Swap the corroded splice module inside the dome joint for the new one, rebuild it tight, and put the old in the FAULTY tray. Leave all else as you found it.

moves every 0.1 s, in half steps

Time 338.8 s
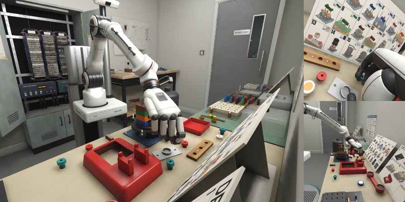C516 R514572378502600497548496412027t524533654i524600657m508562605r486559592l470555584e431461477

R485388528500482500500
R478394540500480500500r500499501
R471404557501480498500r500499501
R465416570501482498500
R461430577500484500500
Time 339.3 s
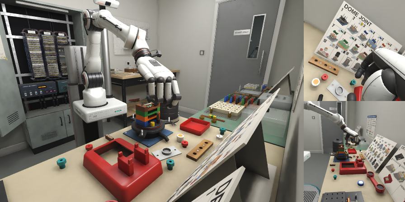C516 R508542391504600495563494423027t524533654i524600657m508562605r486557594l469555585e417452493

R462448575502488501500
R474472547
R490492518504498500500
hold
hold
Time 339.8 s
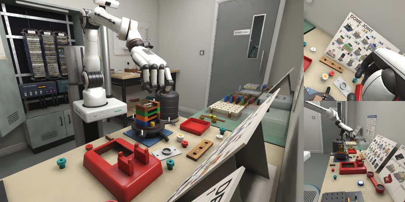C516 R504535402504600496568494426027t524533654i524600657m508562605r486557594l469555585e410449502

hold
Rt500497505i500505507m500500506
Rt500485517i501521518m499502529
Rt502466522i504537520m498532559
Rt500461515i505536512m500576563
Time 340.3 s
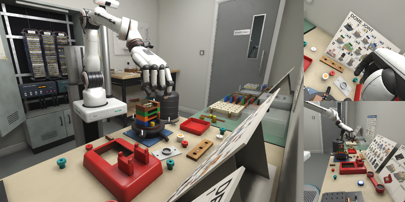C516 R503535402504600496567495426056t524517671i524623675m507566638r486557594l469555585e410449502

Rt499469504i508524502m501574540
Rt497485499i507510499m502550513
Rt498493498i505505499m501523500
hold
hold
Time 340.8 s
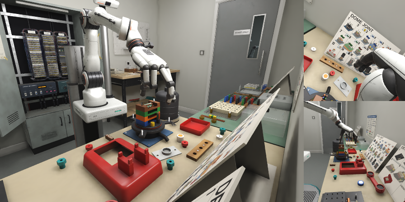C516 R504535402504600496567495426136t522485675i534648677m508648678r486557594l469555585e410449502

Rt499499500
hold
hold
hold
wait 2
Rt500504501i500498501m501499500
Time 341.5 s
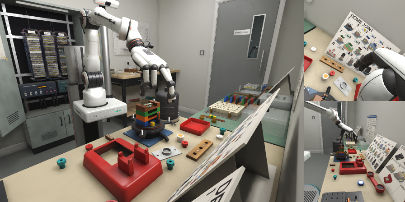C516 R503535402504600496567495426136t521484675i534649677m508649678r486557594l469555585e410449502

R496500503t500511501i500490501m501493500
R495500504t500515501i500485501m500488500
R495500504t500513500i500488500m500487500
R495500504t500512500i500490500m500487500
R496502507500498500500t500513500i500488500m500487500
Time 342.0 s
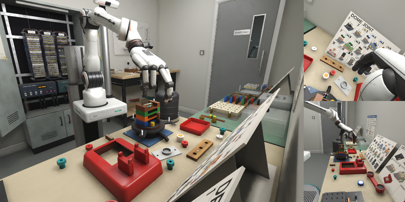C516 R503536402504600496568495426105t521504676i534630678m509632678r486557594l469555585e409449502

R496502507t500515500i500488500m500488500
R496500507t500513500i500489500m500488500
R494500506t500511500i500488500m500488500
R493502508t500510500i500488500m500488500
R493502508t500509500i500488500m500488500
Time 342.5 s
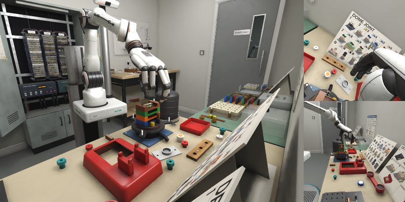C516 R502537404504600496568495427067t521523677i534610678m509612678r486557594l469555585e408449504

R495502509500498500500t500508500i500488500m500488500
R495502509t500508500i500488500m500488500
R495502509t500509500i500487500m500488500
R493502508t500509500i500487500m500488500
R493502508500498500500t500510500i500494500m500488500
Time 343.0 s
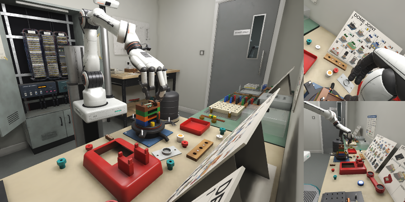C516 R501538406504600496569495428034t521536677i534591678m509593678r486557594l469555585e407449505

R493502510t500510500i500494500m500495500
R494502511500498500500t500505500m500496500
R494502511t500501499i500495499m500498499l501500499
R494504511500498500500t500501500i500499500m500498500l501500500
R493504512t500502500i500499500
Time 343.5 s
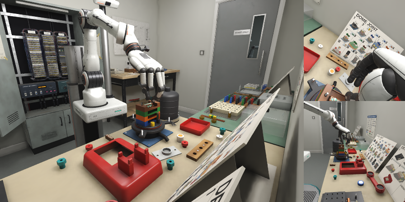C516 R500539409504600496570494429022t521543676i534586678m509587678r486557594l470555584e406449507

R493504512500498500500t500507499i499497499m500498499r500500498l500500498
R492504511t500501500i500501500m500499500r500500501l500500501
R492504511500498500500t500501500r500500501l500500501
R494504511m500501501r500500501
R494504511500498500500
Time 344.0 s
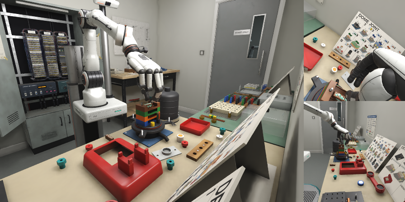C516 R498540412504600496571494430019t521546676i534587678m509587678r486557594l470555585e404448509

R494504511
R493502510501498498500
R493502510
R493502510500498500500
R495504509
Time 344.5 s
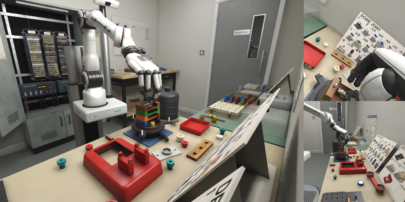C516 R497541414504600496573494431019t521546676i534587678m509587678r486557594l470555585e402448511

R495504509
R496502507
R496502507500498500500
R495502509
R493502508
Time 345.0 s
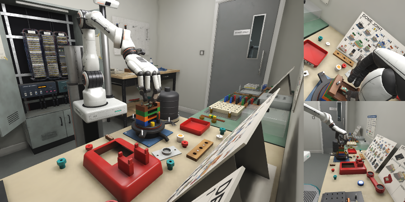C516 R496542417504600496573494432019t521546676i534587678m509587678r486557594l470555585e401448512

R494500506
R496500503
hold
hold
R497512501500498500500
R497526501
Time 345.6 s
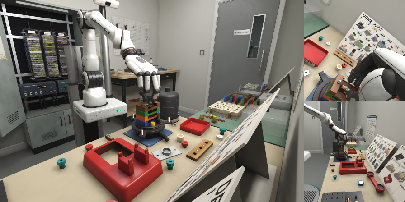C516 R496544417504600496574494432019t521546676i534587678m509587678r486557594l470555585e401448512

R498530499
R498522499t500502500i500497500m500497500
Rt500504500i500495500m500495500
R497504501i500495500m500495500
Rt500503501i500494500m500495500
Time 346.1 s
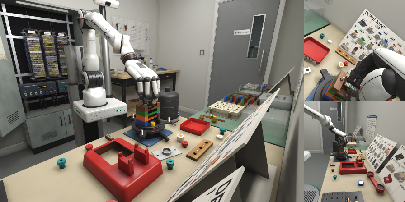C516 R496548417504600496574494433012t522549676i534583678m509583678r486557594l470555585e402448511

Rt500499500i500494500m500495500
Rt500507498i499497498m500497498r500500499l501500498
Rt501516495i498494497m499494496r500500496l501500496
Rt502524492i498492496m499492495
Rt502522493i498491497r500500496l501501496
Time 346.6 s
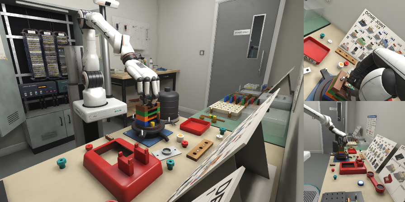C516 R496548417504600496574494433009t522551676i533581678m509581677r486557591l470555582e402448511

R498496499i498489497m500490496r500500496l501501496
R498486499i498489496r500500496
R500474500r500501496l500501497
R499470502r500501496l500501497
R499480502
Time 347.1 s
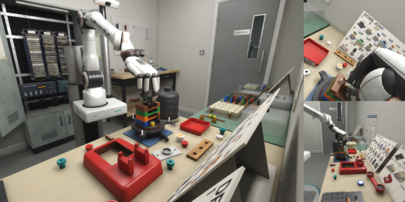C516 R496544417504600496574494433008t522551676i533580678m509581678r486557585l470557577e401448512

Rr500501496l500501497
hold
hold
R501480498r499502498l500501498
R510464494500502500500
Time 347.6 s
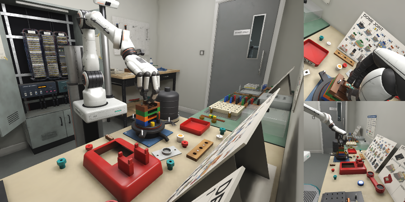C516 R496542417504600496574494433008t522551676i533580678m509581678r486559581l469558573e401448512

R534468484500504500500
R561490476500506500500r500502499
R587516474500510500500
R602538480500514500500
R608556495498518499500
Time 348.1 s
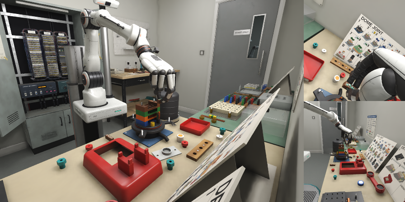C516 R511541412503600496569495428008t522551676i533580678m509581678r486561579l469559572e413450501

R607564508496520498500
R600570525496520498500
R592572536497518496500
R583572548497516496500
R577572555498516499500
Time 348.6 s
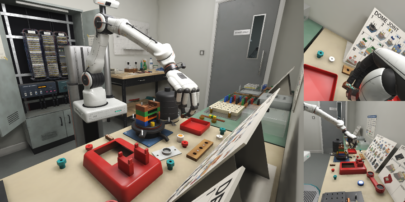C516 R541561418502600496554495416008t522551676i533580678m509581678r486561579l469559572e435457493

R562562554498514499500
R545554547499510497500
R527542538499506497500
R518536530499504497500
R508528518
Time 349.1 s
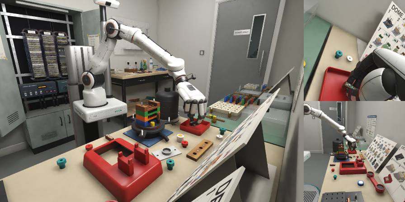C516 R553575429503600495546494411008t522551676i533580678m509581678r486561579l469559572e447464494

R501526510500502500500
R501520503
R500516500
hold
R496508500
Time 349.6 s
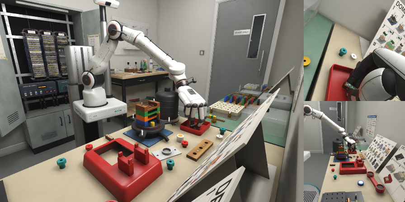C516 R554580431503600495545494411008t521551676i533580678m509581678r486561579l469559572e450465493

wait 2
R496504500
R496502500t502516495i499493498m499492497
Rt501505498i500498499m500497499
Rt500499500i500501500m500501500
Rt500499500m500501500
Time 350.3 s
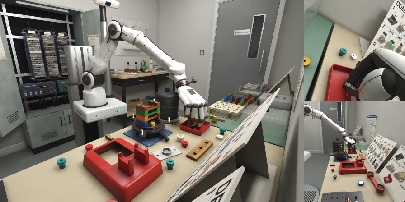C516 R554580431503600495545494411009t522550676i534581678m509581678r486561579l469559572e450465494

Rt500498500i499501500m500502500
Rt500497500i500502499m500502499
hold
R496500500t500496501
R496498500t500495501i500502500m500501500
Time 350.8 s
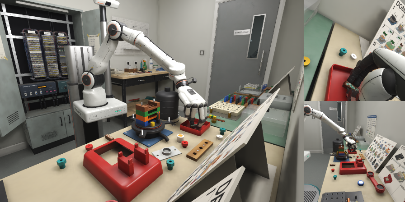C516 R554580430503600495545494411013t521550675i534584677m510585677r486561579l469559572e450465493

R496484500t500494501
R495466497i500501501
R486452479t500499500m500502500r500498503l501498503
R473450453t500502500i500501500r500498505l500498504
R455450428r500495507l501497508
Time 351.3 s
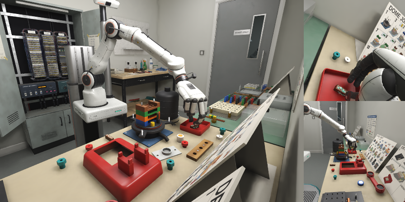C516 R552572426503600494545494411020t521545676i534586678m510587677r486559582l469557574e445463493

R439448410i500501500r500498508l500499506
R424448406m499500500r500500506l501499504
R414454410500498500500r500501505l501500502
R407462420500492500500r500500503l501500502
R406470431500486500500r500500503l500500502
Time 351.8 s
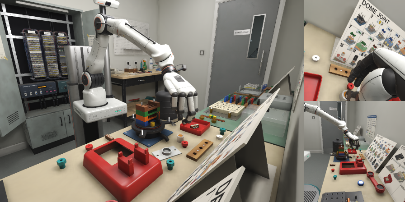C516 R531560402503600495548494412019t521546676i534587678m509587678r486557591l470556581e432458489

R422478451500480500500l500500503
R443488471500478500500
R455492482500476500500r500500501
R457494483500476500500
R457492483498476499500
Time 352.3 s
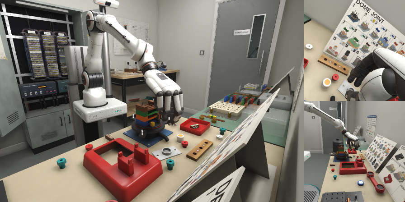C516 R515556393504600496565494424019t521546676i534587678m509587678r486557594l469556584e423455488

R457496488500474500500
R459496491500472500500
R461496492501472498500
R461496492501472498500
R458498493502470501500
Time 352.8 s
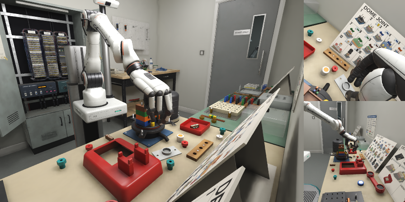C516 R504556390505600496582494443019t521546676i534587678m509587678r486557594l470556584e418454486

R450500496502464501500
R445502497501458498500
R441504500501454498500
R432508504502446501500
R421512507502438501500
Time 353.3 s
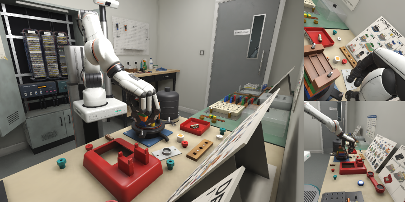C516 R491556389506600497597493475019t521546676i534587678m509587678r486557594l470556584e414456480

R415518513503434499500
R413524519504430502500
R411530527505428503500
R414534533505430503500
R418542538504436505500
